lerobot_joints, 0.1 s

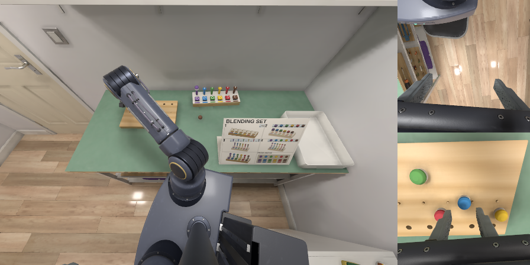R joints 19 57 -28 56 1 53 39, 552 -539 898, 3 -13 -99, 95 31 -1, 43. L joints -7 -8 7 128 -20 67 23, 279 209 1109, 0 0 -100, 0 100 0, 110. Torso joints 591. Base. Head -75 60. Camera -10 -65 1588, 13 -48 -87, -97 -26 0
{"right_j1.pos": 19.4, "right_j2.pos": 57.0, "right_j3.pos": -27.7, "right_j4.pos": 56.3, "right_j5.pos": 1.5, "right_j6.pos": 52.7, "right_j7.pos": 39.0, "right_grip.pos": 39, "left_j1.pos": -7.3, "left_j2.pos": -8.2, "left_j3.pos": 6.8, "left_j4.pos": 127.5, "left_j5.pos": -20.1, "left_j6.pos": 66.9, "left_j7.pos": 23.0, "left_grip.pos": 100, "t1.pos": 591.5, "forward.pos": 0.0, "left.pos": 0.0, "turn_left.pos": 0.0, "pan.pos": -75.0, "tilt.pos": 59.9}

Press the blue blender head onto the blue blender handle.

{"right_j1.pos": 19.6, "right_j2.pos": 58.0, "right_j3.pos": -27.5, "right_j4.pos": 56.7, "right_j5.pos": 1.6, "right_j6.pos": 51.0, "right_j7.pos": 39.1, "right_grip.pos": 39, "left_j1.pos": -7.3, "left_j2.pos": -8.2, "left_j3.pos": 6.8, "left_j4.pos": 127.6, "left_j5.pos": -20.1, "left_j6.pos": 66.9, "left_j7.pos": 23.0, "left_grip.pos": 100, "t1.pos": 591.5, "forward.pos": 0.0, "left.pos": 0.0, "turn_left.pos": 0.0, "pan.pos": -75.0, "tilt.pos": 59.8}
